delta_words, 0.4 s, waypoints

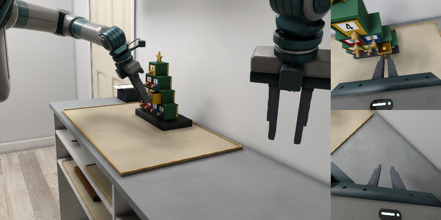R 232 188 548, 16 93 34, 91 0 -42, 34. L -67 273 1146, 43 87 25, 50 0 -87, 11. Base. Camera 395, 1 26 96, 100 -3 0

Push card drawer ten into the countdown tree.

R near 1 tipaway 0 L right 32 away 19 tipaway 0 close 11 B500500500
